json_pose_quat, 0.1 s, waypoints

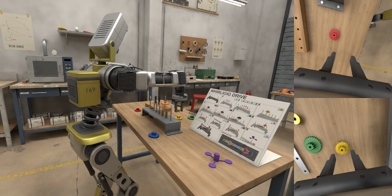R 586 -148 71, 0 0 -100, -95 32 0, 44. L 439 259 163, 0 0 -100, -95 32 0, 43. Base. Camera -360 -775 407, 68 70 -22, 72 -69 2
{"right": {"position": [0.586, -0.148, 0.071], "rotation": [0.002, -0.583, 0.812, 0.000], "gripper": 0.044}, "left": {"position": [0.439, 0.259, 0.163], "rotation": [0.002, -0.582, 0.813, 0.000], "gripper": 0.043}, "base": [0.000, 0.000, 0.000]}

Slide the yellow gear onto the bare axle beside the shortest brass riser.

{"right": {"position": [0.591, -0.147, 0.034], "rotation": [0.003, -0.587, 0.810, 0.002]}, "left": {"position": [0.439, 0.258, 0.163], "rotation": [-0.004, -0.582, 0.813, -0.001]}}
